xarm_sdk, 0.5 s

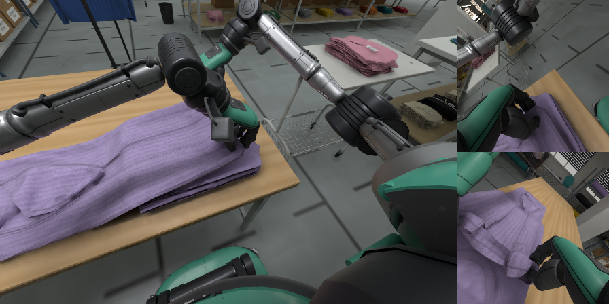R 565 -151 115, 0 6 -100, -2 100 6, 4, tips 17 40 123, 21 59 125, 4 59 125, -13 54 122, -28 56 109. L 366 -156 114, 1 6 -100, -3 100 6, 5, tips 16 -41 122, 21 -61 125, 4 -60 125, -13 -57 122, -28 -58 109. Base. Head -22 44. Camera 157 -31 426, 52 -27 -81, -37 -93 7
right.set_servo_cartesian([565.3, -151.1, 114.8, 176.6, -0.1, -179.0])
right.set_gripper_position(33)
right.move_thumb(16.6, 40.3, 122.9)
right.move_index(21.1, 59.0, 125.1)
right.move_middle(4.3, 58.9, 124.8)
right.move_ring(-12.8, 54.4, 121.6)
right.move_little(-28.0, 56.2, 109.0)
left.set_servo_cartesian([365.9, -155.6, 113.6, 176.8, 0.5, -178.0])
left.set_gripper_position(43)
left.move_thumb(16.1, -40.7, 122.0)
left.move_index(20.7, -61.0, 125.2)
left.move_middle(4.4, -60.0, 124.5)
left.move_ring(-12.7, -56.6, 122.0)
left.move_little(-27.9, -57.7, 109.1)
base.move(0.0, 0.0, 0.0)
head.move(-21.9, 44.1)

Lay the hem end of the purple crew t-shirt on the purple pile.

right.set_servo_cartesian([567.4, -159.2, 79.4, 177.0, -0.3, -178.5])
right.set_gripper_position(0)
right.move_thumb(16.2, 50.8, 118.6)
right.move_index(20.6, 50.3, 122.1)
right.move_middle(3.7, 55.2, 123.1)
right.move_ring(-12.7, 53.8, 121.3)
right.move_little(-27.9, 56.9, 109.0)
left.set_servo_cartesian([367.3, -163.4, 78.0, 176.8, 0.4, -178.0])
left.set_gripper_position(0)
left.move_thumb(17.0, -50.7, 118.1)
left.move_index(20.4, -52.3, 122.2)
left.move_middle(4.7, -57.3, 123.8)
left.move_ring(-12.6, -55.7, 121.7)
base.move(0.0, 0.1, 0.0)
